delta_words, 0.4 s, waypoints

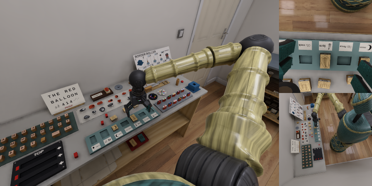R -9 546 474, -1 100 -1, -95 -1 -32, 112. Base. Head -40 40. Camera 681, 0 64 76, 100 0 0

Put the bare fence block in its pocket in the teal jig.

R left 41 down 38 away 61 ccw 3 close 44 B500500500
